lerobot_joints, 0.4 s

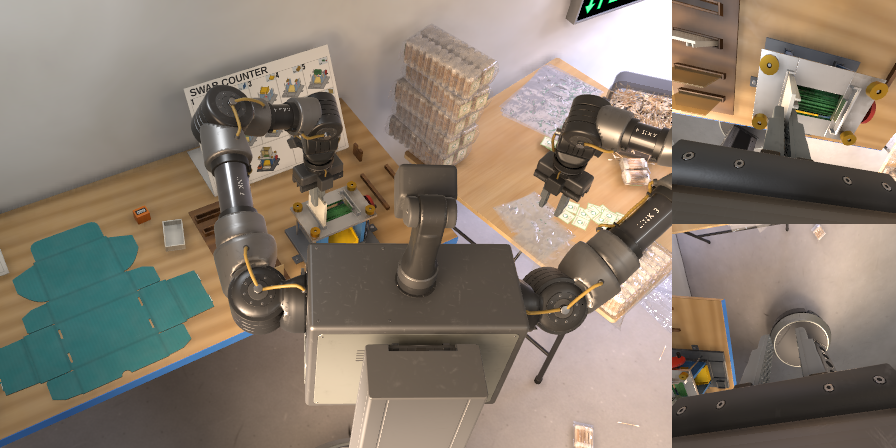R joints 140 53 -127 127 -77 25 22, 410 -370 312, 0 0 -100, -70 -71 0, 29. L joints 107 16 -116 95 -67 14 16, 542 140 177, 0 -1 -100, 47 -88 1, 3. Torso joints 740. Base. Camera -680 213 1557, 64 -6 -77, -4 -100 5
{"right_j1.pos": 139.6, "right_j2.pos": 52.6, "right_j3.pos": -127.0, "right_j4.pos": 126.7, "right_j5.pos": -77.4, "right_j6.pos": 25.1, "right_j7.pos": 22.1, "right_grip.pos": 26, "left_j1.pos": 106.6, "left_j2.pos": 16.3, "left_j3.pos": -115.8, "left_j4.pos": 95.4, "left_j5.pos": -67.0, "left_j6.pos": 14.2, "left_j7.pos": 16.2, "left_grip.pos": 3, "t1.pos": 740.3, "forward.pos": 0.0, "left.pos": 0.0, "turn_left.pos": 0.0}

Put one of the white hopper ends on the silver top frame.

{"right_j1.pos": 139.6, "right_j2.pos": 52.6, "right_j3.pos": -127.0, "right_j4.pos": 126.5, "right_j5.pos": -77.4, "right_j6.pos": 25.1, "right_j7.pos": 22.0, "right_grip.pos": 26, "left_j1.pos": 106.3, "left_j2.pos": 15.8, "left_j3.pos": -116.0, "left_j4.pos": 94.9, "left_j5.pos": -67.2, "left_j6.pos": 14.1, "left_j7.pos": 16.2, "left_grip.pos": 22, "t1.pos": 740.2, "forward.pos": 0.0, "left.pos": 0.0, "turn_left.pos": 0.0}
